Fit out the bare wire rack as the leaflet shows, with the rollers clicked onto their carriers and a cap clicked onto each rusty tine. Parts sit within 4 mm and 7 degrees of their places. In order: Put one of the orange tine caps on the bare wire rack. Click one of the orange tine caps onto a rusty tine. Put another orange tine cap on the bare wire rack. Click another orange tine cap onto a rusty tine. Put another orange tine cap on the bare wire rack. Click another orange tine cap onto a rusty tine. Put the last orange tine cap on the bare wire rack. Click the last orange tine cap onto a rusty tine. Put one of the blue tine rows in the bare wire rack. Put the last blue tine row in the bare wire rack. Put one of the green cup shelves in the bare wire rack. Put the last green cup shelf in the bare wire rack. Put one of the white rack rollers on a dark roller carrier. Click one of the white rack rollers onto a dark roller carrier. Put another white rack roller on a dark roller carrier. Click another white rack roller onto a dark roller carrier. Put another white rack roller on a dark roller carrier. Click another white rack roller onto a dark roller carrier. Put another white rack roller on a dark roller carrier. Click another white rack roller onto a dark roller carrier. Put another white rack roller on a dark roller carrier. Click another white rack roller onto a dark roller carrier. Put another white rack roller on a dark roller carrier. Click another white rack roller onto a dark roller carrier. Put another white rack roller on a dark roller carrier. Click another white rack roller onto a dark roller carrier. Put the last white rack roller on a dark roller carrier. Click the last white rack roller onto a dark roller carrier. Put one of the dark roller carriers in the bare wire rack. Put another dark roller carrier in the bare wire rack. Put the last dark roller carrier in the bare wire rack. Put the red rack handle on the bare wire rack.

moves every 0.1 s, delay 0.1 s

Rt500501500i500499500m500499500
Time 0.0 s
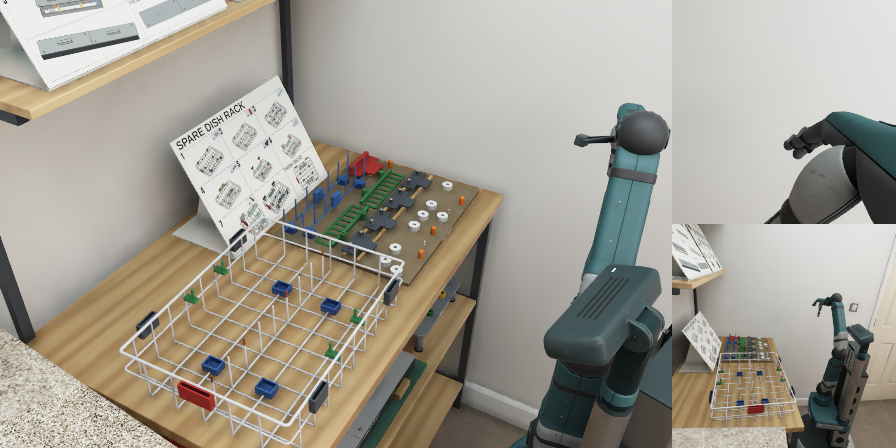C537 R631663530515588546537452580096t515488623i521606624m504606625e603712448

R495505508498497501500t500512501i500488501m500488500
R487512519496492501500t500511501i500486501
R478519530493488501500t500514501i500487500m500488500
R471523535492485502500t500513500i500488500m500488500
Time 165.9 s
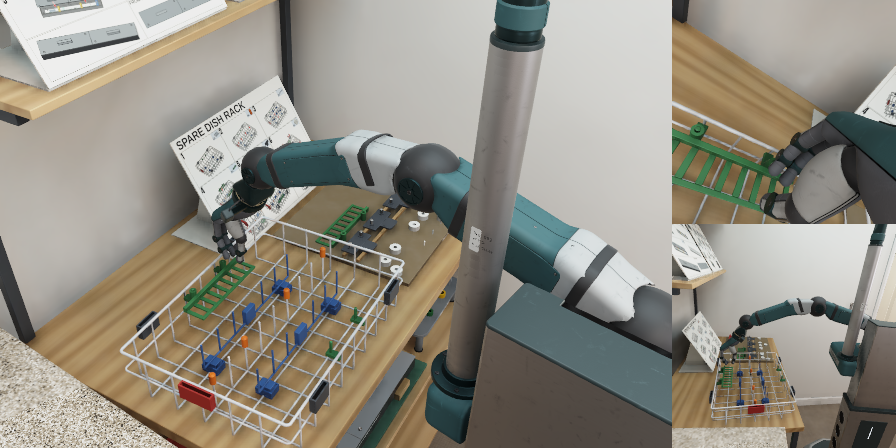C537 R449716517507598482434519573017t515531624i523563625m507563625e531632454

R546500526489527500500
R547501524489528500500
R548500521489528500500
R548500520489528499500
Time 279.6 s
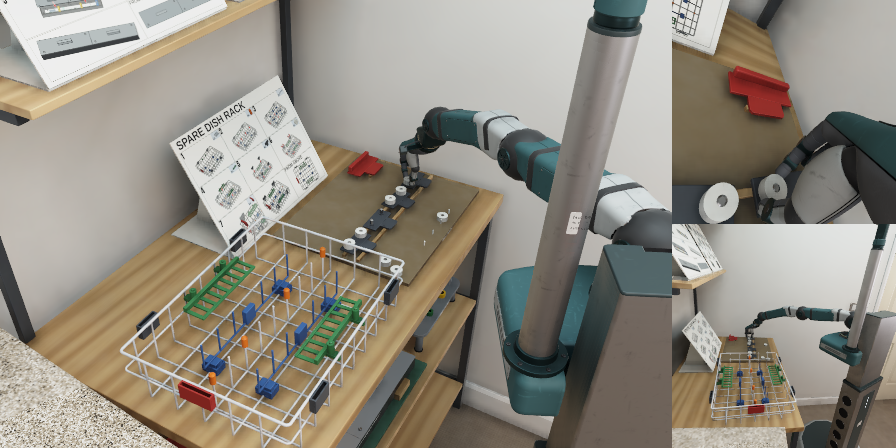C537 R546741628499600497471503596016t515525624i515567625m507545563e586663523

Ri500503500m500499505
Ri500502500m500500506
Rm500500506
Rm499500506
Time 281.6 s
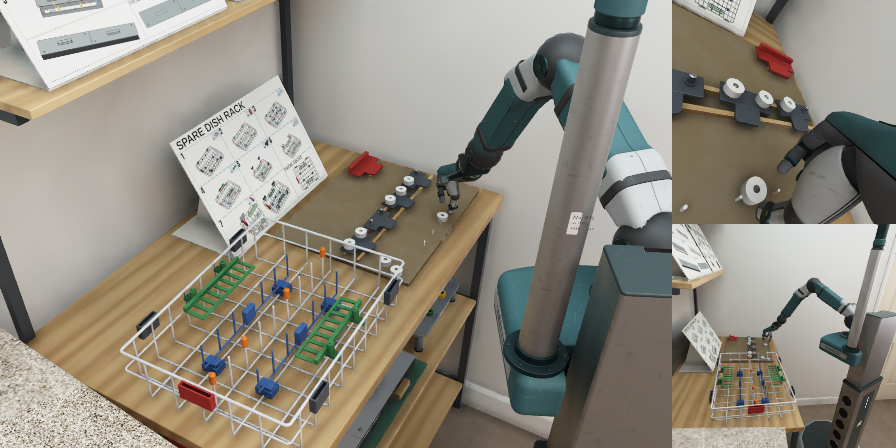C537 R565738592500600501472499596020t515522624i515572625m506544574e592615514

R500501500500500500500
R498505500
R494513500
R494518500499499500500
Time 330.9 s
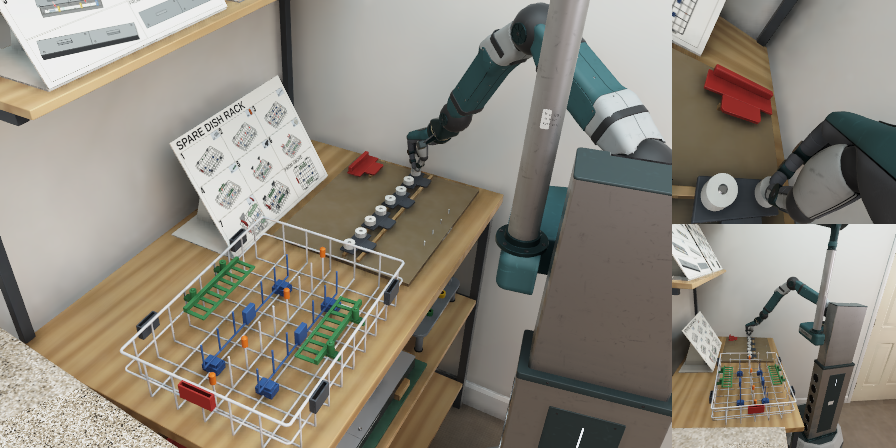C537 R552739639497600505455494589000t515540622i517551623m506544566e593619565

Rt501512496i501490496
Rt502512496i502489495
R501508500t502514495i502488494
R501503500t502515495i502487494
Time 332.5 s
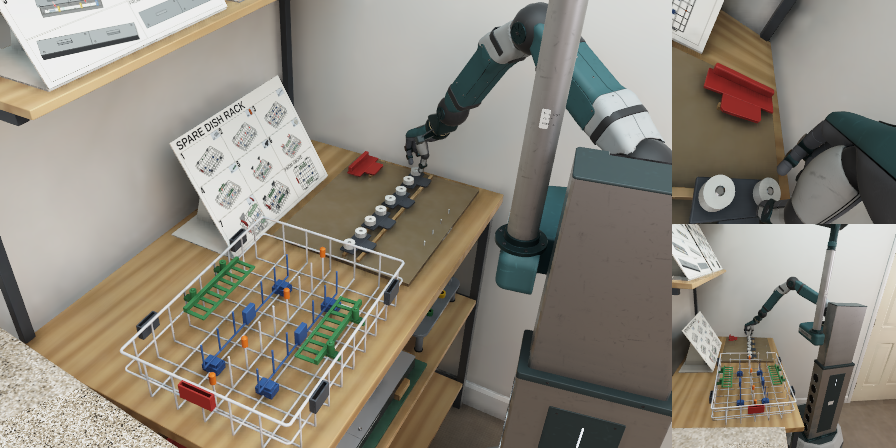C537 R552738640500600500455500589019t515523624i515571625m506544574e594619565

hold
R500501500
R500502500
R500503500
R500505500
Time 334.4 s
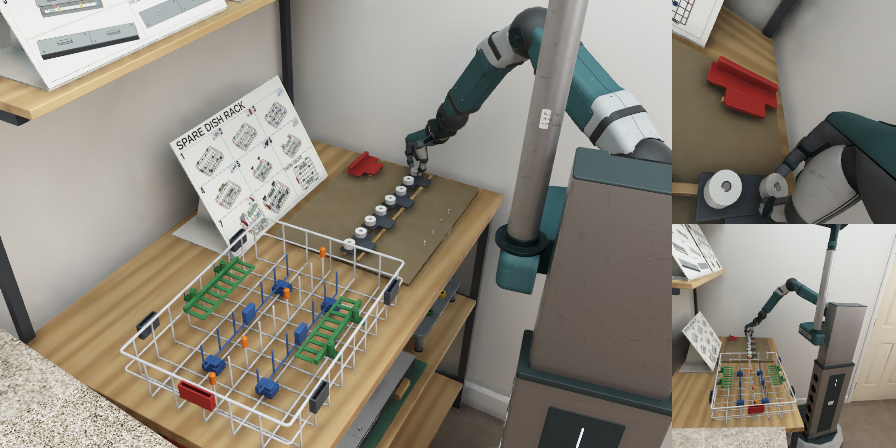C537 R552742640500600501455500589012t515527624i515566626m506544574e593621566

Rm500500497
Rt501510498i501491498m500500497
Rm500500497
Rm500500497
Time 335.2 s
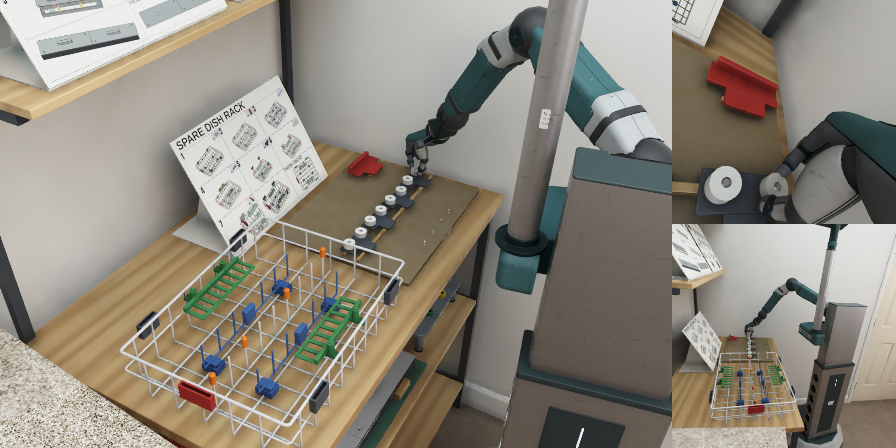C537 R552741640500600501455500589011t515528624i515565625m507544567e593621565

R500495500m500500497
hold
hold
Rt500509498m500501499
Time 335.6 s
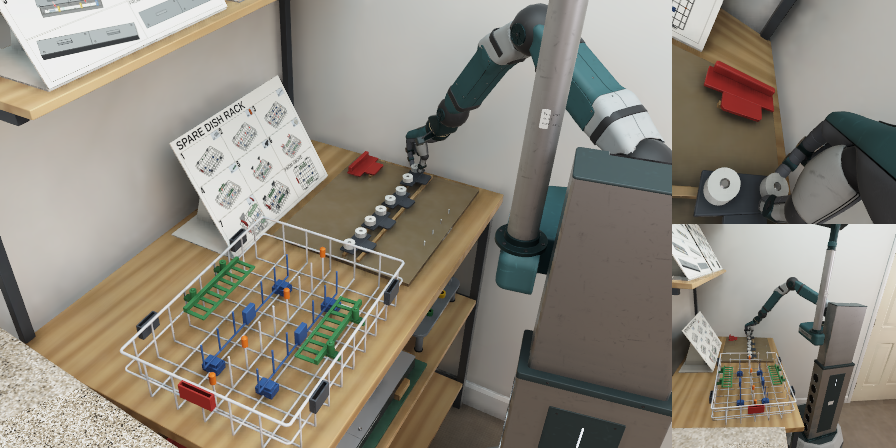C537 R552739640500600501455500589011t515528624i515565625m507544564e594619565

hold
R500502500
R500507499
R500508499
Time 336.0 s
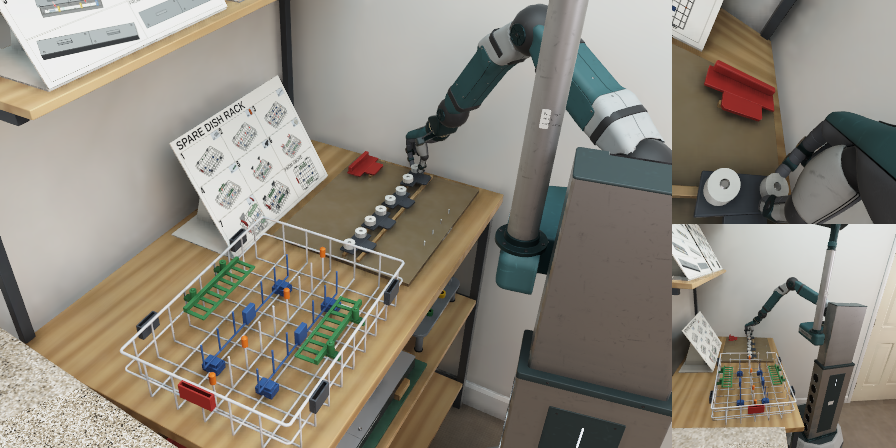C537 R552740640500600501455500589011t515528624i515565625m507545563e594620565

hold
hold
hold
Rt500505499i501495499
Rt499500500i500499500
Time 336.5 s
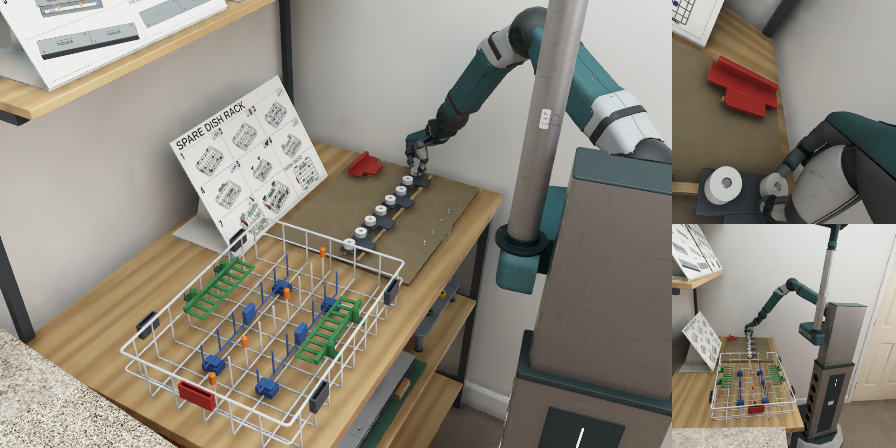C537 R552742640500600501455500589012t515528624i515565625m507545563e593621566

Rt500498500i500502500
Rt500496500i500504500
Rt500495500i500506500m500500502
Rm500500506
hold
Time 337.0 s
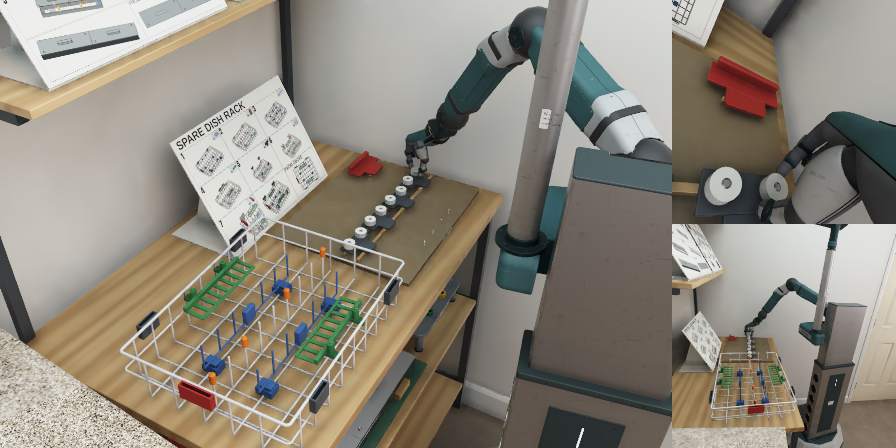C537 R552741640500600501455500589019t515524624i515571626m507545564e593621566

Rm499500506
Rm499499505
Rm500500502
Ri500499500m500500502
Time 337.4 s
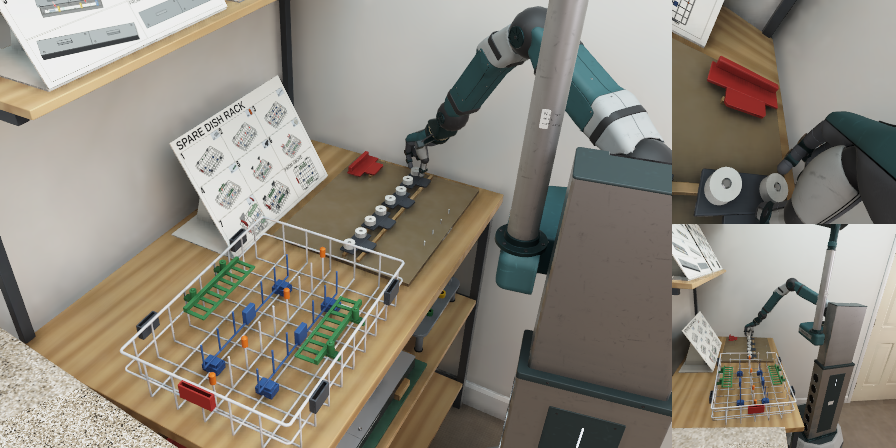C537 R552741640500600501455500589021t515522624i515573626m506544572e593621566

Rm500500502
hold
R499494498
R496482495500500501500m500500501
R490478485499501503500
R481486471498502505500
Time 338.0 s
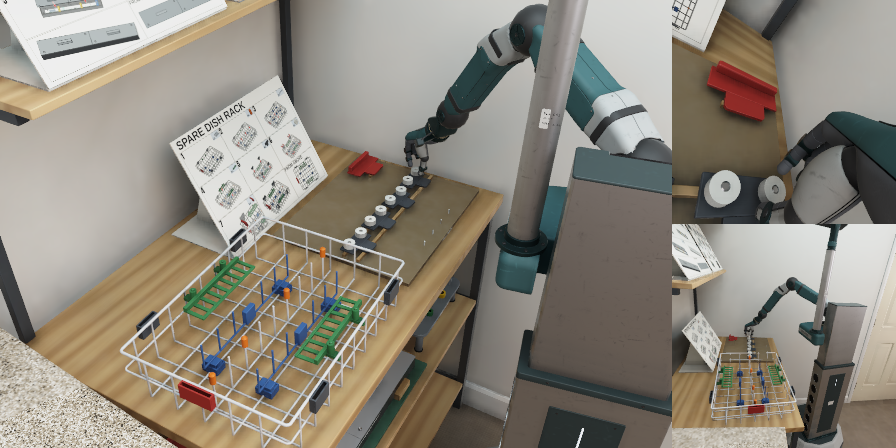C537 R551738639499600501455499589021t515522624i515572626m506544574e593618564

R476495462497502506500
R474498457497502507500
R475498457496502507500
R477498456496502507500
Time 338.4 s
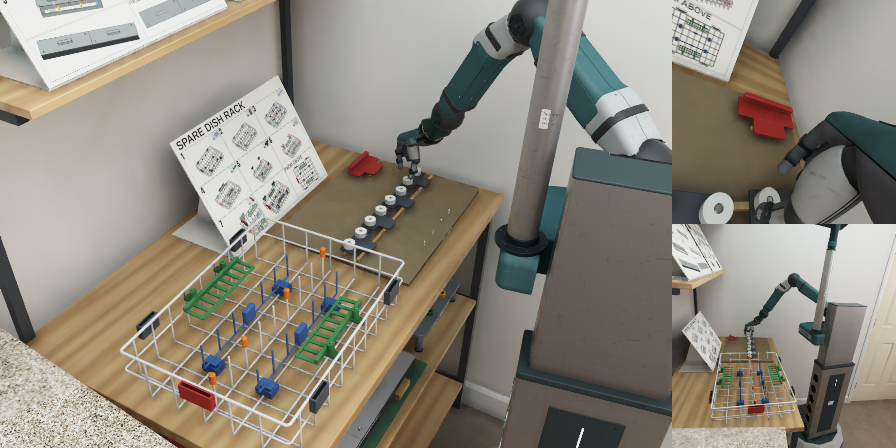C537 R542735625491600498457498590021t515522624i515572626m506544574e590612558

R480498459496502506500
R484498465497502505500
R489499476497501504500
R494500488
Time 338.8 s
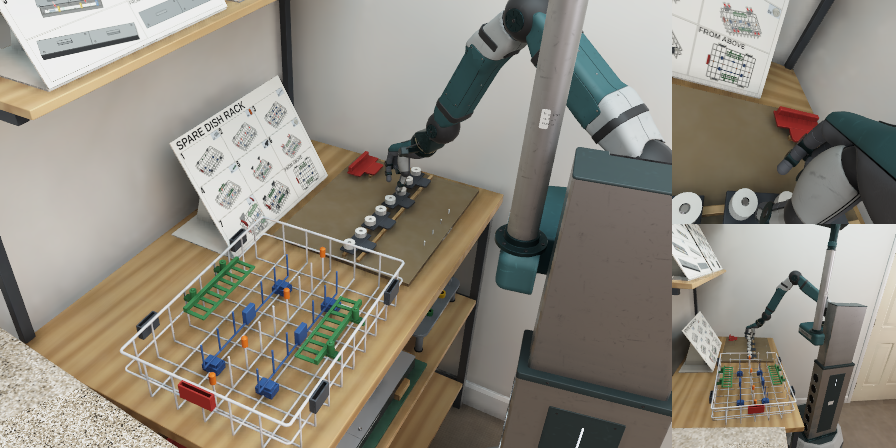C537 R534734609483598493460499592021t515522624i515572626m506544574e586607552

hold
hold
hold
hold
R500508499
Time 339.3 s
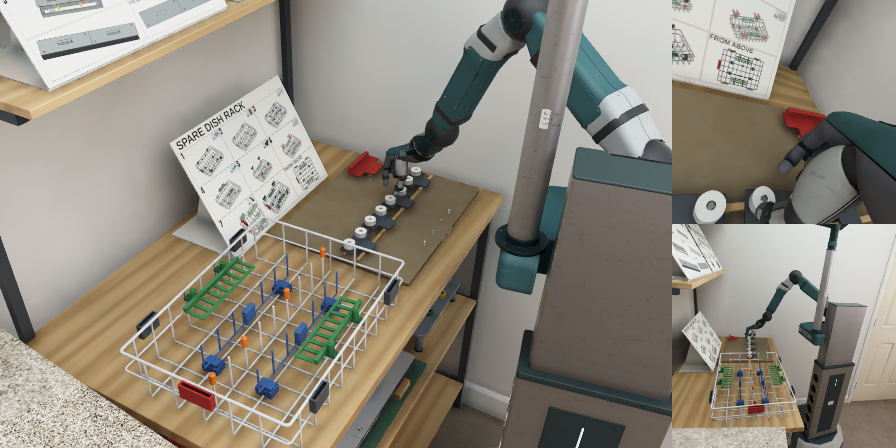C537 R532734606481598492460500592021t515522624i515572626m506544574e585607551

R500516499
R500521499
R500519499
R501512499
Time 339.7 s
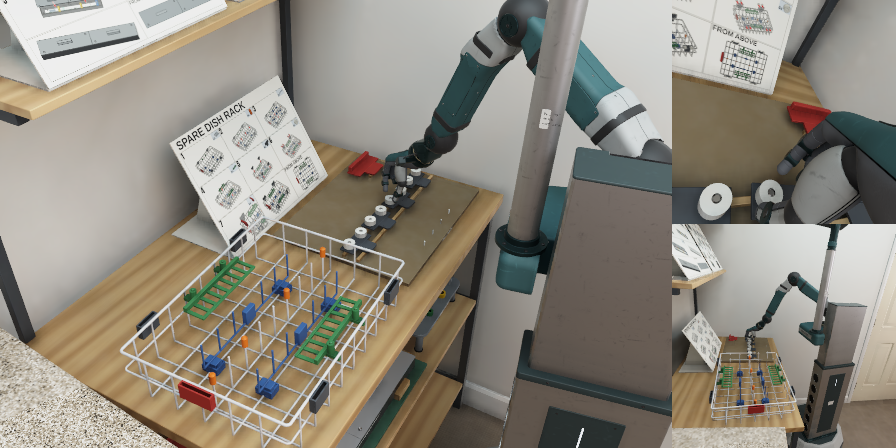C537 R532739606481598492460500592021t515522624i515572626m506544574e583611552

hold
hold
hold
Rt500505500i500494500
R500500501
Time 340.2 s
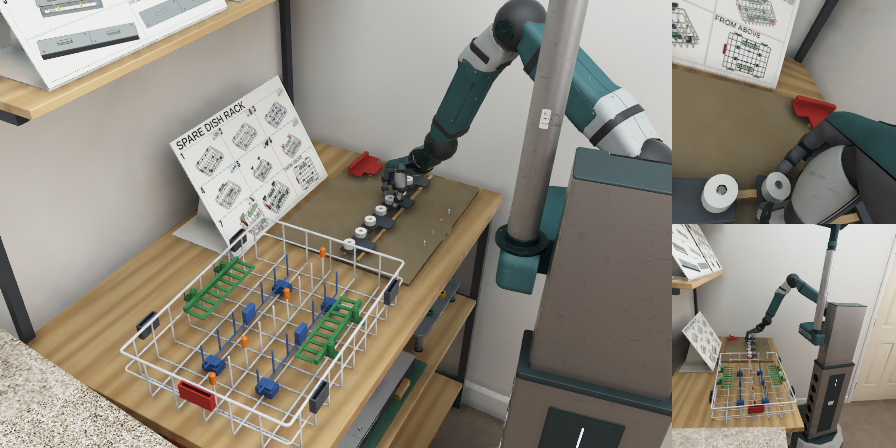C537 R532742606481598492460500592021t515522624i515572626m506544574e582613553

Rt500505500i500494500
Rt500504500i500494500
Rt500504500i500494500
Rt500501500i500497499
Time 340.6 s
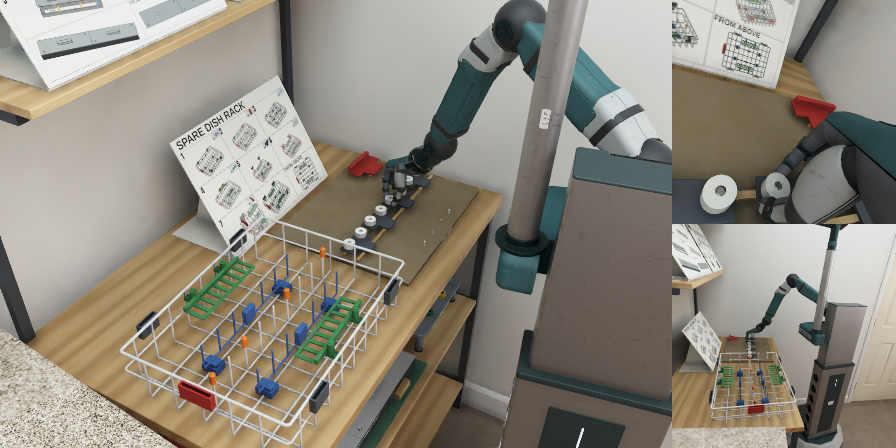C537 R532742606481598492460500592012t515527624i515566626m506544574e582613554

Rt501511497i502488496m500500499
Rt502522493i504479492m500500497
Rt503529489i505473488
Rm500500497
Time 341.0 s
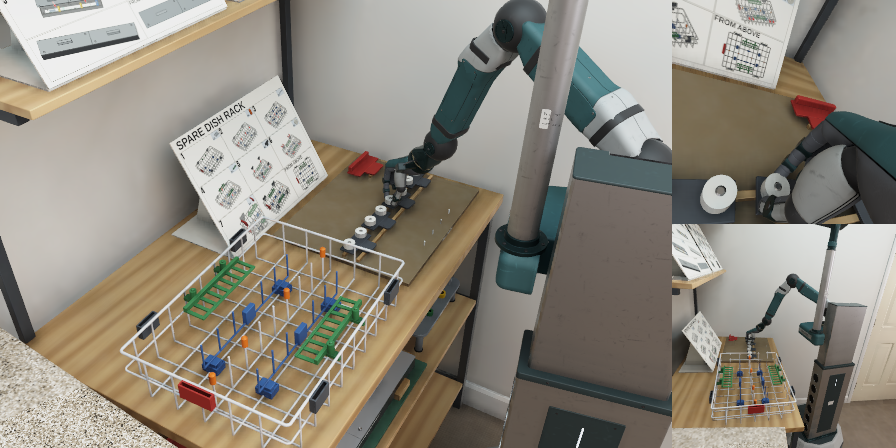C537 R532742606481598492460500592009t515529624i516563625m506544572e582613554

Ri504472488m500500497
Rm500500497
Rm500500497
hold
Rt504527490m500500497
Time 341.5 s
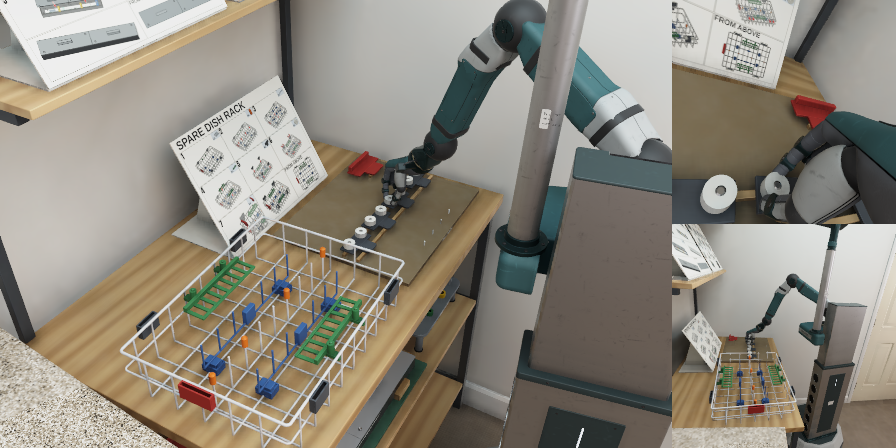C537 R532742606481598492460500592009t515530624i518563625m506544568e582613554

hold
R501492499500499499500m500500497
R501478499500497497500
R502473496500492493500
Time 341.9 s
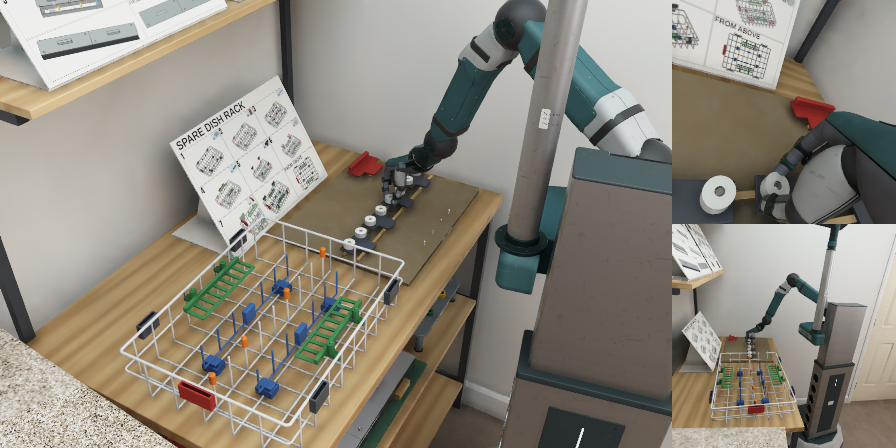C537 R532740606482598492460500591009t515530624i518563625m506544565e582612553

R504481493501484486500t505527489m500501498
R505491490501478482500
R505494490500475481500
R506495489499474481500
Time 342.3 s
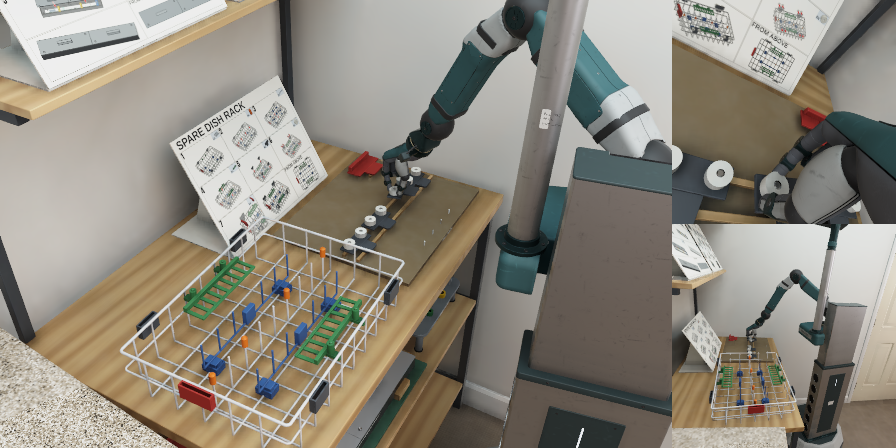C537 R535733603503600491440509579009t516530624i518563626m506545562e585605549

R506495489499474482500
R506496489498474484500
R506496489498473484500
R507496489497472485500
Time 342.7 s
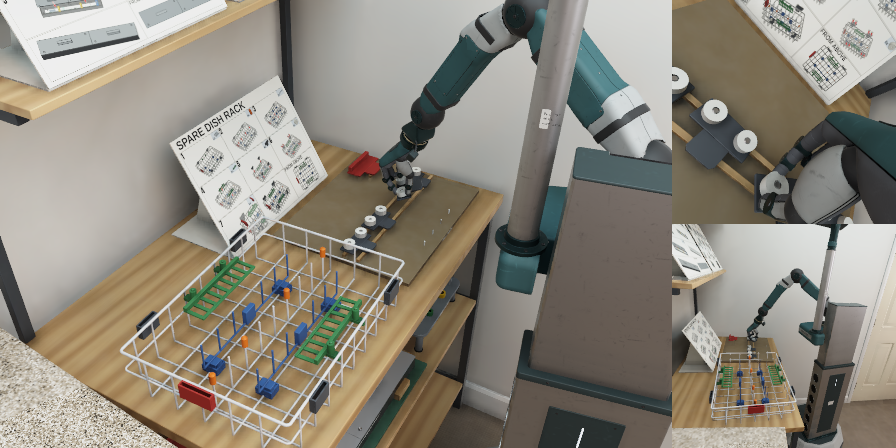C537 R539731598530595496419528552009t516530624i518563626m506545562e584604547

R507495489497472486500
R507496489496472487500
R507496489495472488500
R508497488494472488500
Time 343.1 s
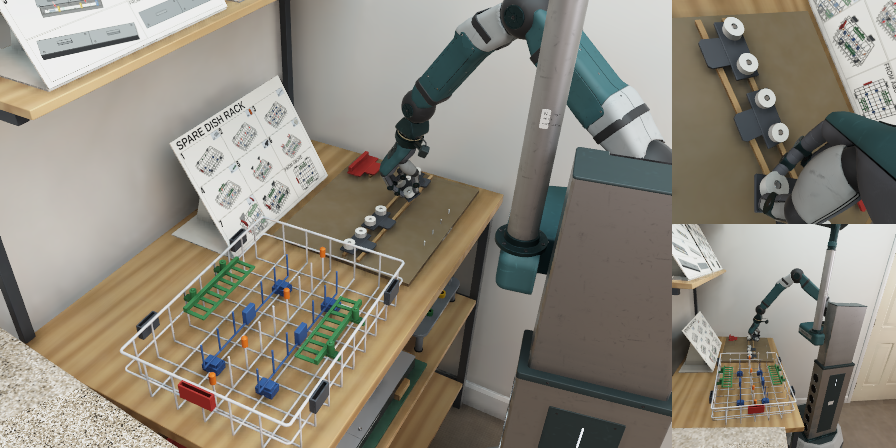C537 R542729594548588508413546516009t516530624i518563626m506545562e583604546

R508497489494472489500
R509498488493472490500
R509498488492472491500t505527490
R509499489492471491500
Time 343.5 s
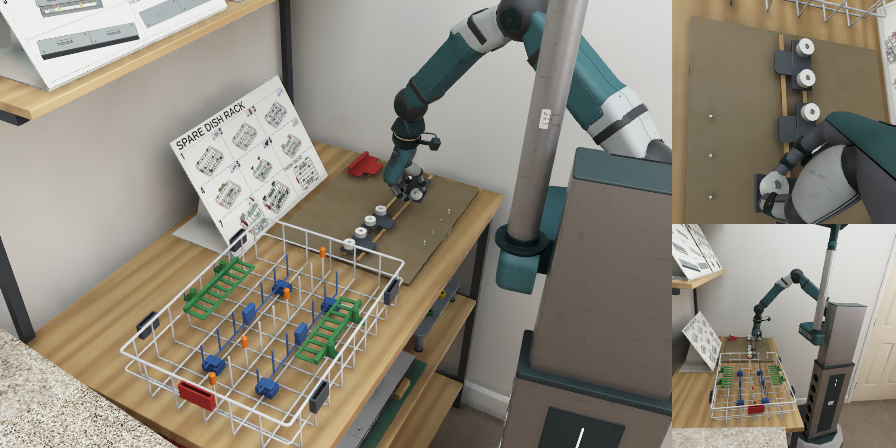C537 R546728590555581521422559477009t516530624i518563626m506545562e581604545

R509501489491471492500
R510503489490472493500
R510504489489472493500
R510505489488472494500
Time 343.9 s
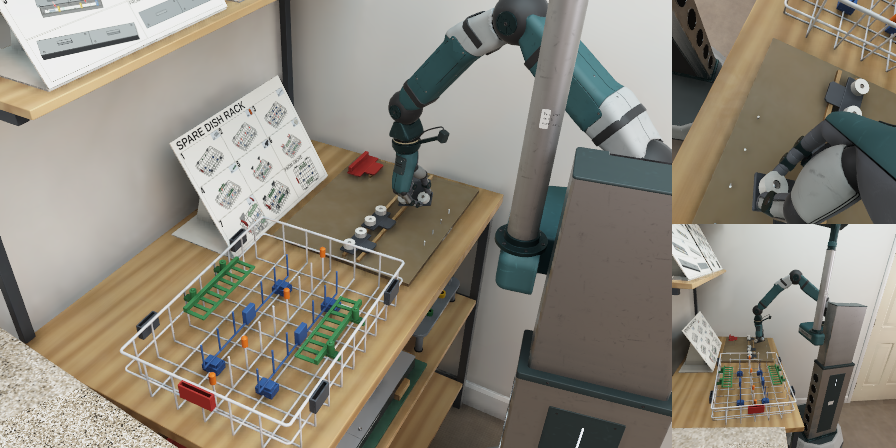C537 R550729586552579533446560442009t518530624i518563626m506545562e579606545

R510505489488472495500
R510505489487472496500
R510504489486472497500
R510504490485473497500
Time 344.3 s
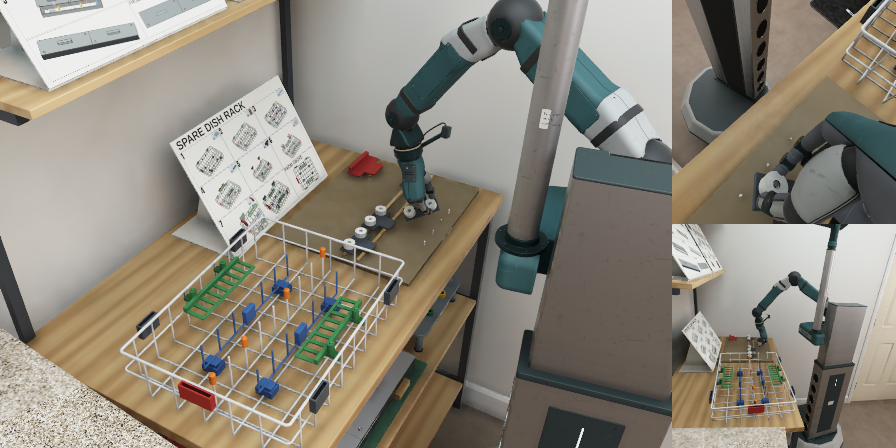C537 R553731582542582538479550416009t518530624i518563626m506545562e577609546

R511504490484474498500
R511505491483475499500
R511504491482475500500
R510504491481476501500
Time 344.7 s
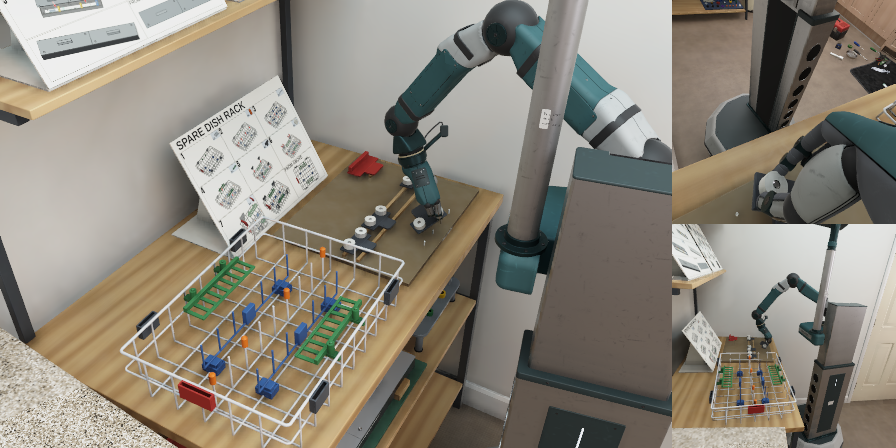C537 R557733578531590532514529405009t518530624i518563626m506545562e576612547

R511504490480477501500
R509508492482480502500
R506514495487486502500
R503515496492492501500
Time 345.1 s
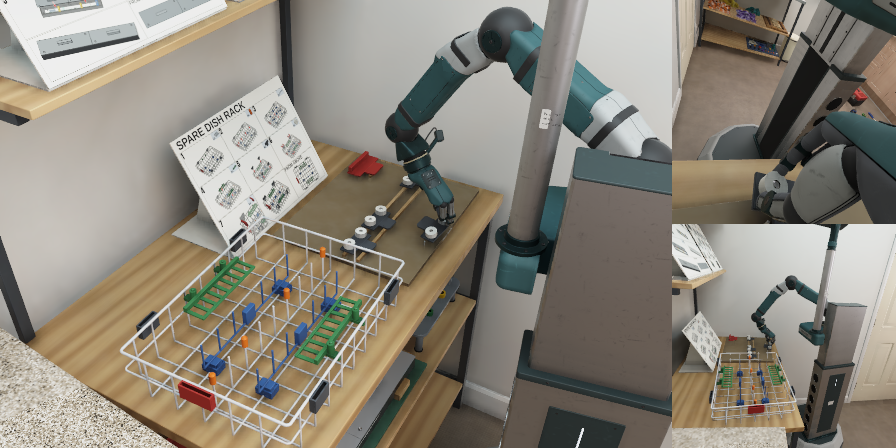C537 R561735574522596517540507409009t519530624i518563626m506545562e575616549

hold
hold
R501499500t501527490
hold
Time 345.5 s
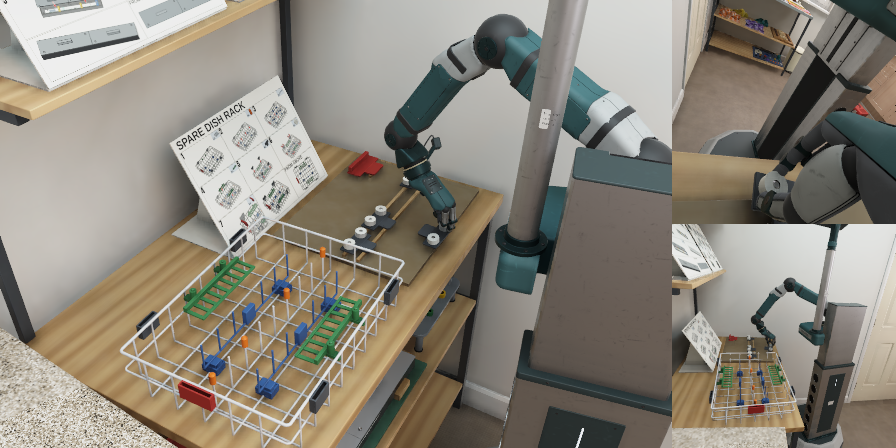C537 R561739573520597511546501411009t519529624i518563626m506545562e574620551

hold
R500500500
hold
R500500500499499501500
R500500501498497502500
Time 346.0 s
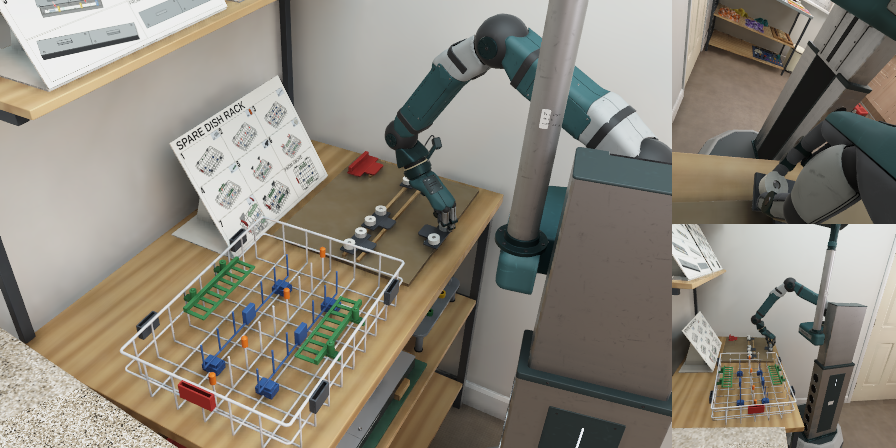C537 R562739573520597511546501411009t518529624i518563625m506545562e574619551

R501500501498496503500
R501500500498496503500
R501500500498496503500
R501500501497496503500
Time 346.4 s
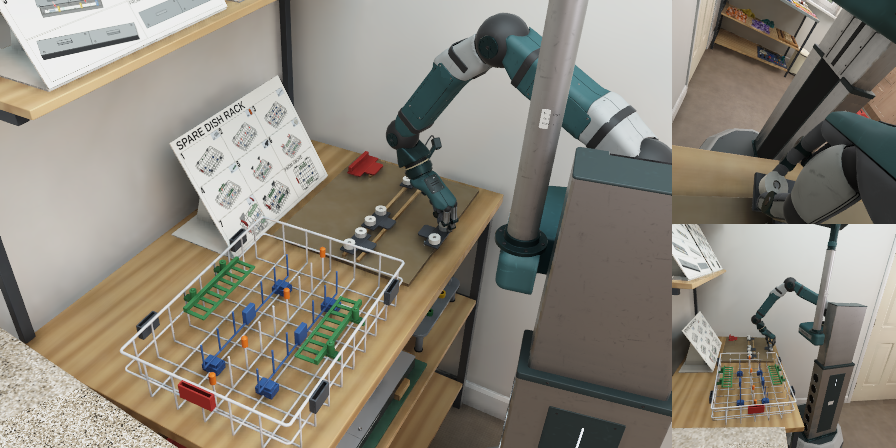C537 R562739573516598510550500414009t518529624i518563625m506545562e574619551

R501500501497496503500
R501500501498496503500
R500502500498496503500
R500506500
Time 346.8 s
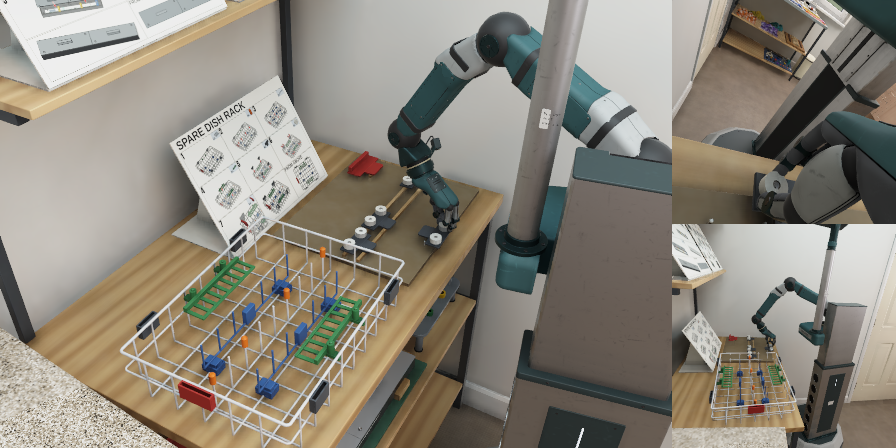C537 R562739573511599507555500417009t518529624i518563625m506545562e575619551

R500510500
R498511501
R497508502
R498504501
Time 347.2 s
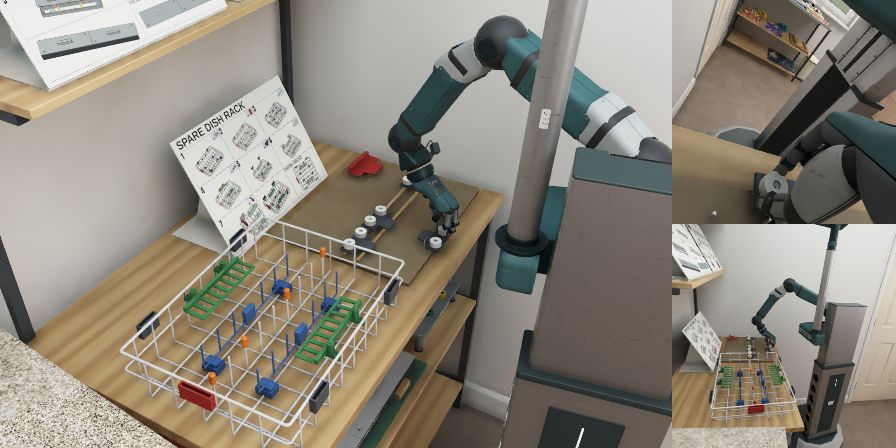C537 R561743573510599506557499418009t518529624i518563625m506545562e574621552

R500501500
hold
hold
Rt501516496i501484495
Rt500501500i500498500
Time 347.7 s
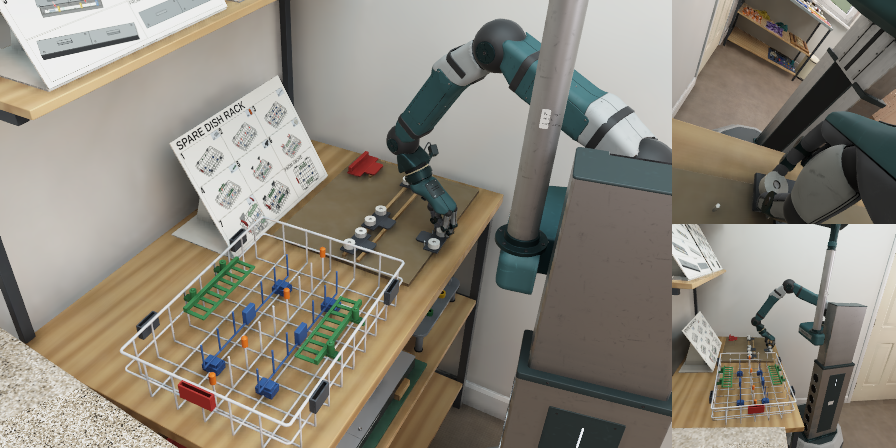C537 R561744574510599506557499418009t518529624i518563625m506545562e574622552

Rt500498500i500502500
Rt500496500i500504500
Rt499494499i500507499m500499502
Rt498495500i499506500m500499506
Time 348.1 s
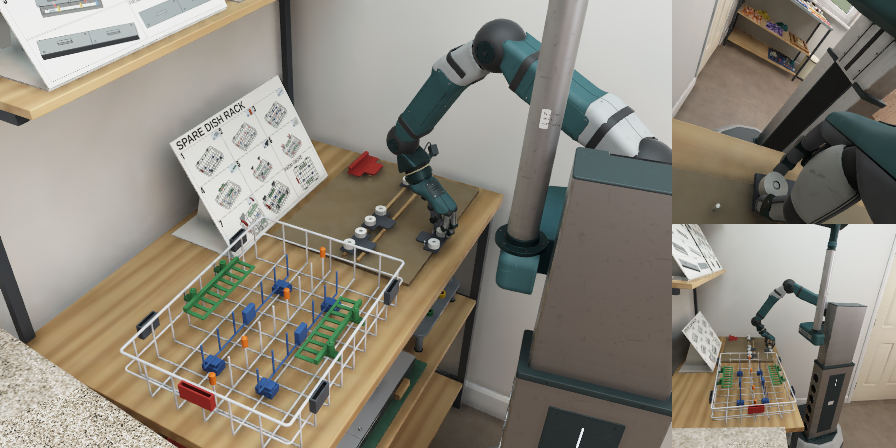C537 R561744574510599506557499418014t518526624i518566626m506545562e574622552

Rt498497500i498504500m500500507
Rm500500506
Rm500500506
hold
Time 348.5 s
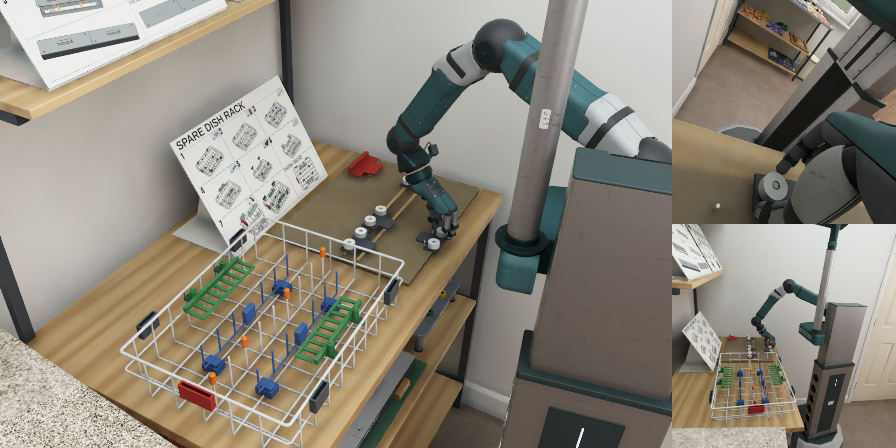C537 R561744574510599506557499418021t516522624i516571626m506544569e574622552

hold
R498485502502501500500m500500502
R494469505505504501500m500500501
R487460512513510502500
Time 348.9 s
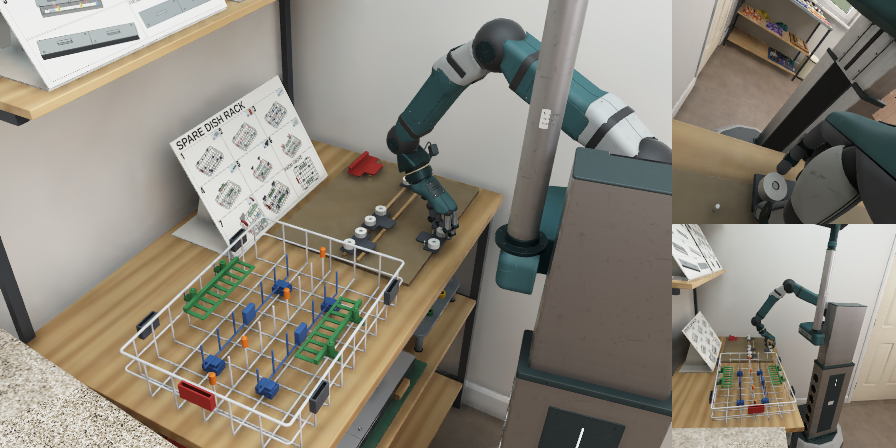C537 R560742574510599507557500418021t516522624i516572626m506544574e574621552

R481461518519517503500
R477463521522521504500
R474466519522521506500
R469472507522521509500
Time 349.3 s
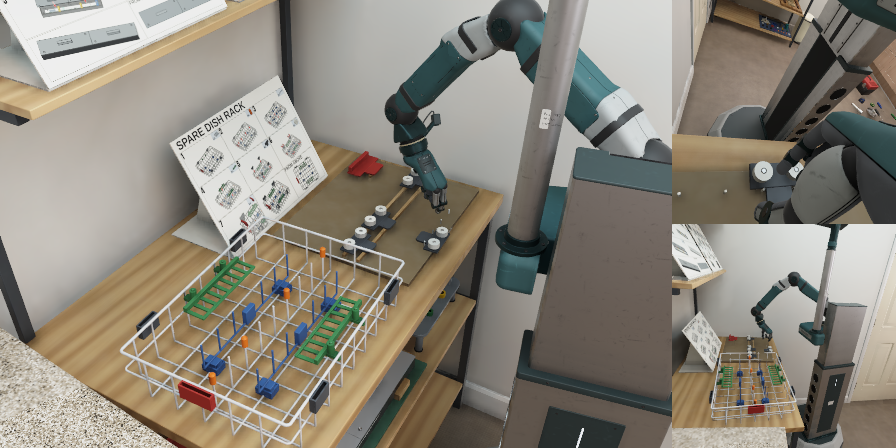C537 R553726581510595528539522410021t516522624i516572626m506544574e578608546

R464479493521520511500
R461488477519518513500
R461496466516516515500
R462500458514514517500
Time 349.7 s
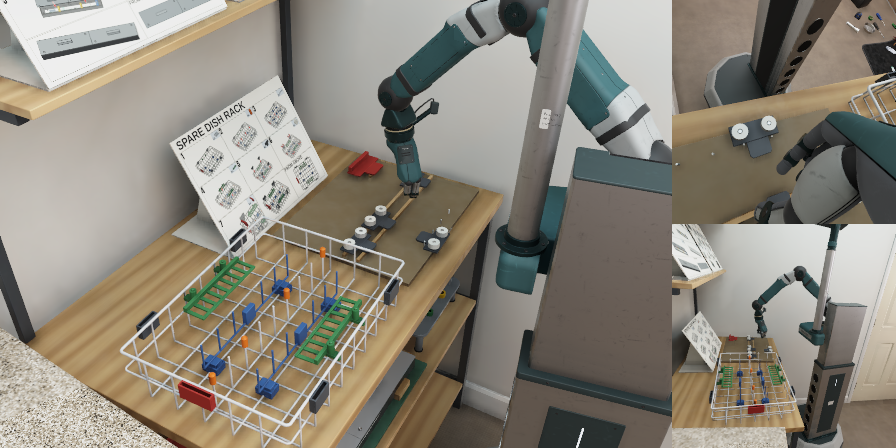C537 R539717580509585552508552415021t516522624i516572626m506544574e579598536

R464501455511514519500
R466501453508514520500
R468501451505514521500
R470500449503514522500
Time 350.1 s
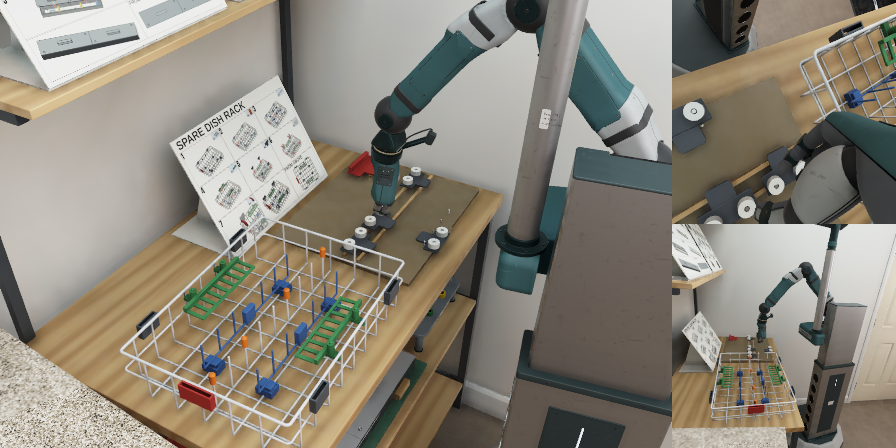C537 R523717564501576565476563426021t516522624i516572626m506544574e578592523

R472500447500513523500
R475501445497513524500
R477501444494512524500
R480500443492511524500
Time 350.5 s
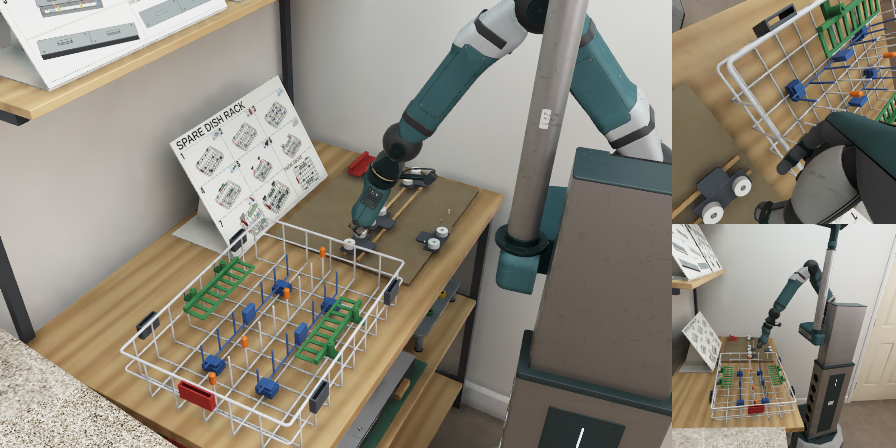C537 R512716544490574567443551435021t516522624i516572626m506544574e578589513

R483500445490509523500
R487500451489507520500
R491501460490505516500
R495501475494503510500
